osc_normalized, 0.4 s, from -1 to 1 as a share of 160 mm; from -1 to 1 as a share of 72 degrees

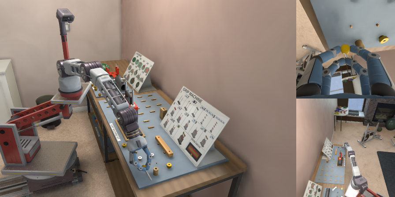R 843 -715 67, 36 -41 -84, 88 45 16, 19, tips 18 -18 146, 18 17 146, -18 4 146, -18 -7 146. Base. Camera 830 -1467 798, 2 90 -44, 100 0 4

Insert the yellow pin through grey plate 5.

[-0.097, 0.165, 0.110, 0.161, -0.120, -0.254, 0.94, 0.000, 0.000, 0.000, 0.000, 0.000, 0.000, 0.000, 0.000, 0.000, 0.000, 0.000, 0.000, 0.000, 0.000, 0.000]
